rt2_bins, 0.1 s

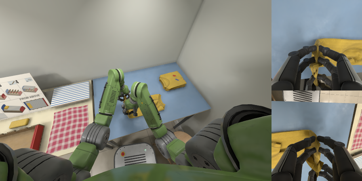R 373 8 882, -3 30 -95, -10 95 30, 1, tips 18 -9 144, 18 8 145, -18 10 145, -18 -7 144. L 485 20 882, 1 -11 -99, 11 -99 11, 1, tips 19 10 145, 18 -8 144, -18 -10 144, -18 9 144. Base. Head -8 56. Camera 103 -10 1537, 55 -8 -83, -14 -99 0

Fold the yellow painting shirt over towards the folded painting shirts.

0 128 120 132 128 128 128 255 128 128 128 128 128 128 128 128 128 128 128 128 129 121 132 126 128 127 255 128 128 128 128 128 128 128 128 128 128 128 128 128 128 128 128 128
